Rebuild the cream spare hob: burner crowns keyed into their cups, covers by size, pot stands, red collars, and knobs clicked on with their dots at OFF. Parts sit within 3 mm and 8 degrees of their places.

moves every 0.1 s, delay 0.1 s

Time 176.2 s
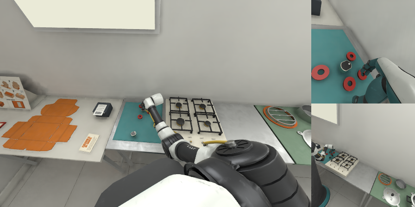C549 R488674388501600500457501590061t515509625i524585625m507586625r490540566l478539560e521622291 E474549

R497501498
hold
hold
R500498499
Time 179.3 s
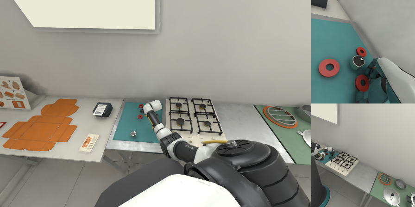C549 R487688388500600500456500590032t515514608i515579610m506544574r490541566l479539560e520621292 E474549

hold
hold
R499499499t501505498i501495498
R499500499
R499501499
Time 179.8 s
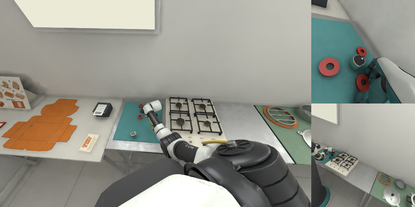C549 R487688388500600500456500590027t516517607i516576608m506544574r490541566l479539560e520621292 E474549

R500501499t501505499i501495500
R500501499i501495500
R500501499t500502500i500498500
R500501498500500499500i500498499m500500499l500500499
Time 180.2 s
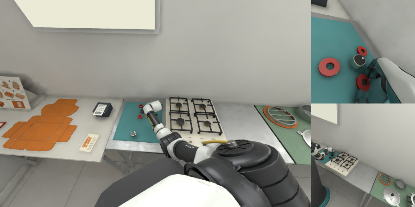C549 R487689388500600500456500590023t517520607i517573607m506544574r490541566l479539560e520621293 E474549

Rt500504499i500495498m500500497r500500497l500500497
Rt500507498i501493498l501500497
R500500498m500500497
Rt500508498i501492498m500500497r500500497l501501498
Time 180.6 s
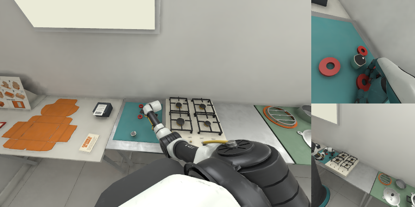C549 R487689388501600500456500590022t516520606i517572607m506544571r490541563l479539557e520621293 E474549

Rm500500497l501500498
Rt501508498m500500497r500500497l500500498
Rm500500497r500500497l500500498
R500496498
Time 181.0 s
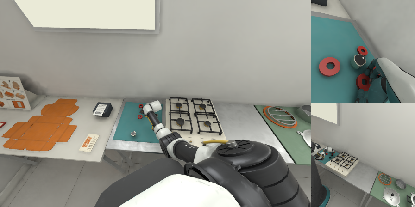C549 R487689388501600500456500590022t516521606i517572607m506544567r491540560l479540554e520621293 E474549

R500493498m500500497r499501497l500501498
R499490499t500507499i501493499m500500497l500501498
R500488499t500504499i500496500
R504484497500503500500t500503499m500501499r500501499l500501499
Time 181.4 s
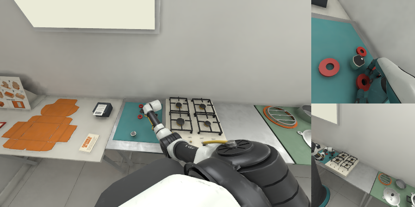C549 R487686388501600500457500590022t516521607i517572608m506544564r490541557l479541552e520622292 E474549

R511479494500506500500
R522472489500513500500m500501501r500501500
R534467483500520500500l500500501
R545465477500526500500t501504498
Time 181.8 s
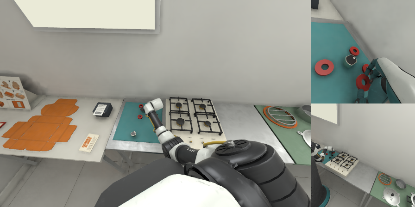C549 R497676383501600500475500597023t516521607i517572608m506545565r490542557l478541552e525626285 E474549

R553465472500530500500t501505498i501494498m500500499l501500500
R555467470499530500500t500506498r500501499l500500499
R554469469499529500500t500507498i501493497
R554472466499528499500i501492498m500500499
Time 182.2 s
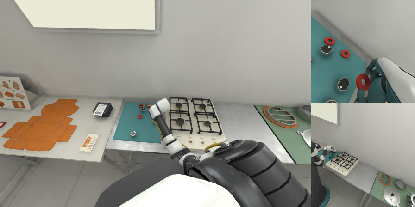C549 R515665374500600500509500600022t516521606i517572607m506545564r490543557l478541551e535631274 E474549

R556476463499528499500t500508498i501492498
R558482459499527499500
R558488456499526499500t501508498
R558494453499524499500r500500499
